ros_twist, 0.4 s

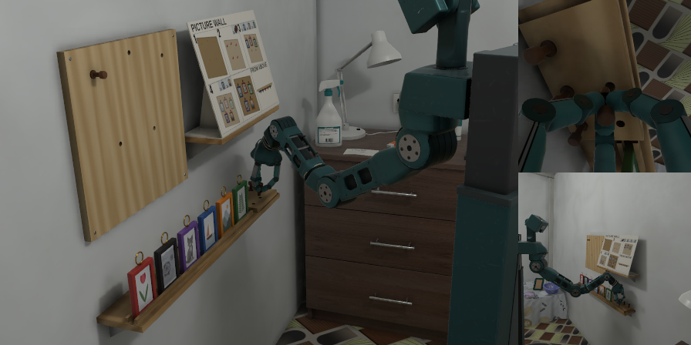R 713 -64 815, 23 9 -97, -92 35 -18, 3, tips 0 -9 151, 9 5 152, -8 5 152. Base. Camera -629 1132 1473, 71 -63 -32, -67 -74 -4

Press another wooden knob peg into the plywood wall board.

twist: {linear: {x: -0.141, y: 0.101, z: 0.123}, angular: {x: 0.20, y: -0.29, z: -0.05}}
gripper: {position: 0.000}
thumb: {thumb_x: 0.000, thumb_y: 0.000, thumb_z: 0.000}
index: {index_x: 0.000, index_y: 0.000, index_z: 0.000}
middle: {middle_x: 0.000, middle_y: 0.000, middle_z: 0.000}
cmd_vel: {linear: {x: 0.000, y: 0.000}, angular: {z: 0.000}}
